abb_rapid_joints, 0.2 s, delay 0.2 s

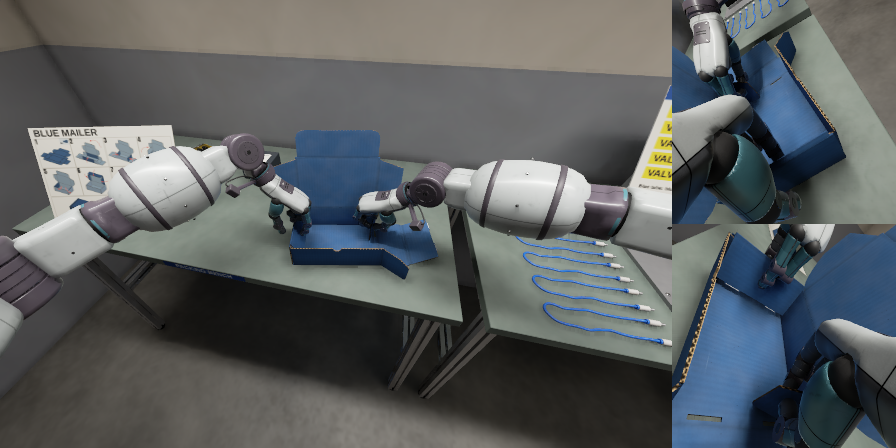R joints 101 49 -95 101 78 -35 -15, 749 -108 37, 21 0 -98, 41 91 9, 0, tips 23 45 132, 28 63 134, 9 57 76. L joints 86 42 -65 93 91 -75 -47, 712 127 63, 1 12 -99, 0 99 12, 20, tips 21 -32 153, 22 -91 155, 9 -54 92. Torso joints 470. Base. Camera 197 -1 584, 72 0 -70, 0 -100 0
T_ROB_R: MoveAbsJ [101.3,48.8,-94.6,101.0,77.9,-34.8,-14.6], vmax, fine, tool0;
T_ROB_R: g_MoveTo 0.0;
T_ROB_R: Set_thumb [22.8,44.7,131.8];
T_ROB_R: Set_index [28.2,63.1,133.7];
T_ROB_R: Set_middle [8.5,57.0,76.0];
T_ROB_L: MoveAbsJ [86.3,41.9,-65.3,93.0,91.4,-74.6,-46.6], vmax, fine, tool0;
T_ROB_L: g_MoveTo 20.3;
T_ROB_L: Set_thumb [21.3,-31.7,153.2];
T_ROB_L: Set_index [21.8,-90.9,155.5];
T_ROB_L: Set_middle [8.9,-54.0,91.9];
Set_torso [469.6];
Set_base [0.0,0.0,0.0];

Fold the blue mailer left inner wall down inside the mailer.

T_ROB_R: MoveAbsJ [100.7,48.2,-94.6,99.6,79.1,-34.3,-16.2], vmax, fine, tool0;
T_ROB_R: g_MoveTo 0.5;
T_ROB_R: Set_thumb [26.4,63.7,123.0];
T_ROB_R: Set_index [31.9,48.4,124.8];
T_ROB_R: Set_middle [8.7,55.5,78.4];
T_ROB_L: MoveAbsJ [87.5,40.6,-67.6,92.0,87.7,-76.7,-44.8], vmax, fine, tool0;
T_ROB_L: g_MoveTo 3.2;
T_ROB_L: Set_thumb [21.0,-31.6,153.5];
T_ROB_L: Set_index [23.3,-78.2,153.7];
T_ROB_L: Set_middle [8.4,-54.5,93.3];
Set_torso [467.9];
Set_base [0.0,0.1,0.0];
